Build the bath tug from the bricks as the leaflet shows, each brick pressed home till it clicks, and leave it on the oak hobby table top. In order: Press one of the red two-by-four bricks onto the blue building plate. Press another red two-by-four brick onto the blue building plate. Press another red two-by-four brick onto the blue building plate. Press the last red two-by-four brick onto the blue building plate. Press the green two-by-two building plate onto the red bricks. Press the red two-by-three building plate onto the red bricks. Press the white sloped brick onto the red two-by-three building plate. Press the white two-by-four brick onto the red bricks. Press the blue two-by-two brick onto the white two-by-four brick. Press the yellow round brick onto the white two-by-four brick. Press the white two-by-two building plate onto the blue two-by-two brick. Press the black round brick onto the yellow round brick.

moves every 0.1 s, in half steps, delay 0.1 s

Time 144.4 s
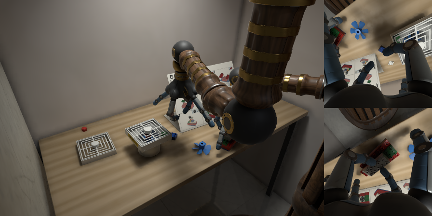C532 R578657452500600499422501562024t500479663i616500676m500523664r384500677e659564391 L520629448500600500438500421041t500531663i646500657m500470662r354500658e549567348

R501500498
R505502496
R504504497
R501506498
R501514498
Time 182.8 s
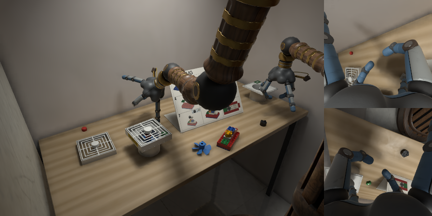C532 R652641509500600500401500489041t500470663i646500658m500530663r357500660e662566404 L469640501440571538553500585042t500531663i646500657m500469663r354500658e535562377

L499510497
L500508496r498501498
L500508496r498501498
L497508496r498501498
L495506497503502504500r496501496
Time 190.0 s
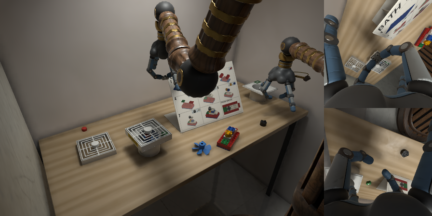C532 R652641508500600500401500489041t500470663i646500658m500530663r357500660e662566404 L509597487499600503595500532025t500521663i630500669m500477663r363500665e526557387

L601472528504548500500t500488491i498500502m500519487
L607478522504548497500
L610486512504546497500t500487490i497500502m500520486r496500497
L609494500504542497500
L610510478502536496500t500486489m500521484r496500497
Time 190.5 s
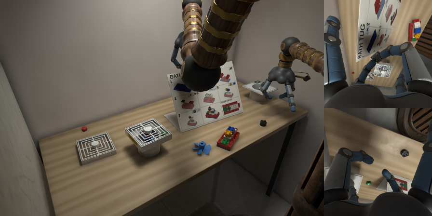C532 R652641509500600500401500489041t500470663i646500658m500530663r357500660e662565404 L538592494501600507599500486024t500521663i627500672m500477663r370500670e530556391

L605526457497530496500t500485489i498500501m500522484
L593538439496524498500t500485488i498500501m500523483r497500498
L583546427496520498500
L574550418496518500500t500484487i498500501m500524481r498500498
L566552413496520503500
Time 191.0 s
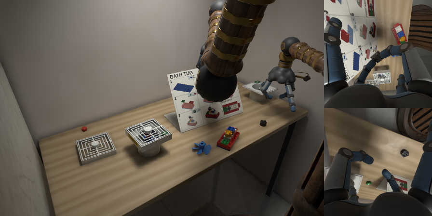C532 R652641508500600500401500489041t500470663i646500658m500530663r357500660e662565404 L565601480504600504592498462024t500521663i624500673m500477663r368500669e541562378

L558560415496520503500t500483486i497500501m500525480
L549570422498520504500
L539584437498516504500t500482486i497500501m500527479r496500497
L530596450498512504500
L518604467499508502500t500481485i498500501m500528478r496500497
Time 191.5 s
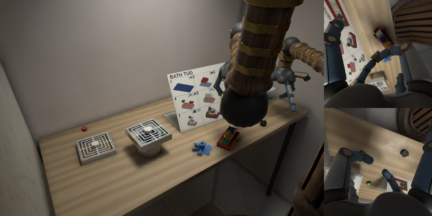C532 R652641508500600501401500489041t500470663i646500658m500530663r357500660e662565404 L578621460501600500584499446024t500521663i620500674m500477663r374500673e552566358

L510606478502506501500t500481484i498500501m500528477
L502596488i498500502m500529476r496500497
L501580494
L499550497t500480483i498500501m500529475r495500497
L499522497
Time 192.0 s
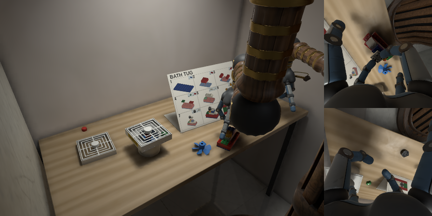C532 R652641508500600500401500489041t500470663i646500658m500530663r357500660e662565404 L581647455500600500582500443024t500521663i618500676m500477663r376500674e554566355

L499504497500500500500
hold
hold
hold
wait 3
L498502499
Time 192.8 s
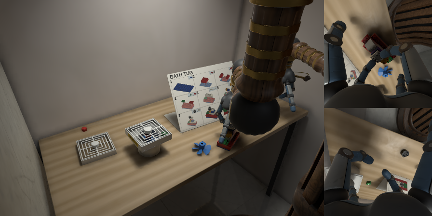C532 R652641508500600500401500489041t500470663i646500658m500530663r357500660e662565404 L581649456500600500582500443024t500521663i616500677m500477663r371500671e554566356

L498506499500502500500
L498506499
L501504498
L503502499
L502500501
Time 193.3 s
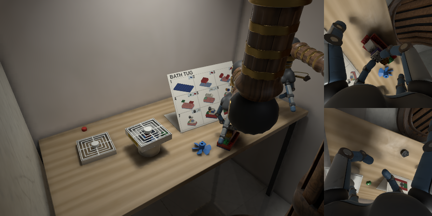C532 R652641508500600500401500489041t500470663i646500658m500530663r357500660e662565404 L581650456500600500582500442024t500521663i616500677m500477663r371500671e553566356

L496500498
L495500497
L498500495
L501500494
L502502496
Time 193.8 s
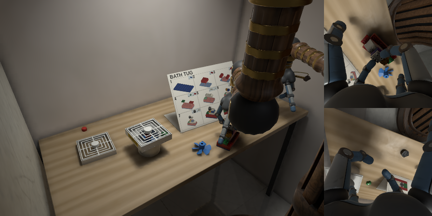C532 R652641508500600500401500489041t500470663i646500658m500530663r357500660e662565404 L581650456500600500582500442024t500521663i616500677m500477663r371500671e553566356

L501506498
L500512500
L500518500
L499520497
L499520497
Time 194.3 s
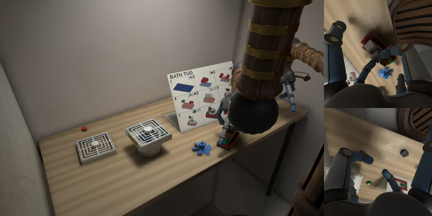C532 R652641508500600501401500489041t500470663i646500658m500530663r357500660e662565405 L581652456500600500582500442025t500521662i616500677m500477662r371500671e553566356

L499520497
L499520497500500500500
Lt500481486i499500500m500530477
hold
L499518497t500485490m500524484
R493498492 L499508497t500495497i501500500m500509496
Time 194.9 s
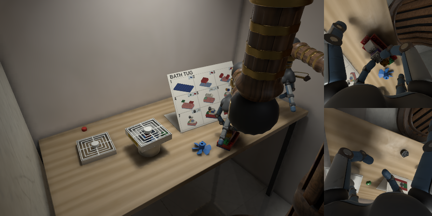C532 R652641508500600501401500489041t500470663i646500658m500530663r357500660e662565405 L581652456500600501582500442025t500521662i615500677m500477662r371500671e553566356

R482498479 L499498497t500501500m500500501
R460498456 L499496497m500499500
R440500431 L499494497t500502500m500497500
R430512416 L500494496t500503500m500496500
R430526419499500502500e517490457 L500496496t500504500i508500496r495500497
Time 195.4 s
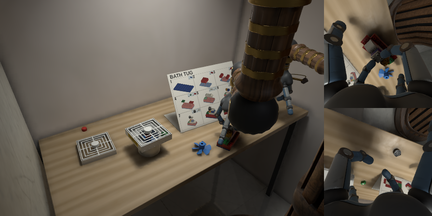C532 R642641497501600501401501489041t500470663i646500658m500530663r357500660e668563395 L581651456500600500582500442028t500523662i616500677m500475662r371500671e553566356

R448540440 L499490497t500504500i517500491m500498500r493500495
R469546465 L498480499t500503501i517500490m500498501
R486536483 L489458499i516500489r489500491
R496520495 L475434496t500503501i514500490m500496501r491500492
R501506498 L447420489i510500492m500497500r491500492
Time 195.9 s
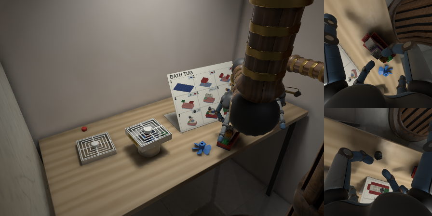C532 R632651486500600500401500489041t500470663i646500657m500530663r357500660e669563391 L579644456500600501582500442036t500528663i637500665m500472663r362500665e554566354

R501500498 L415422485t500502500i506500495r491500492
L393444483r493500494
L384468483
L382486483r497500497
L379496484r499500499
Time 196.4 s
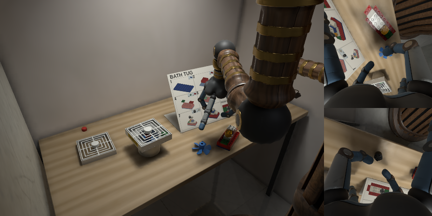C532 R632652486500600500401500489041t500470663i646500657m500530663r357500660e669563391 L553629452501600501581500442041t500531663i645500658m500470663r355500658e556567348

L380500482r499500499
L383500482r497500498
L383500482
L383500482r499500499
L383500484
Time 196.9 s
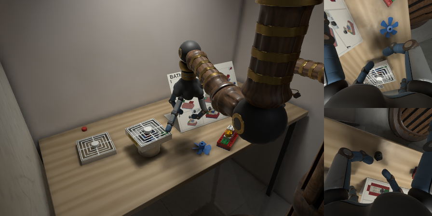C532 R632652486500600500401500489041t500470663i646500657m500530663r357500660e669563391 L521629448501600500581500442041t500531663i645500658m500469663r354500658e553567350

L386500483
L392498485
L404498484
L435498490
L467500493
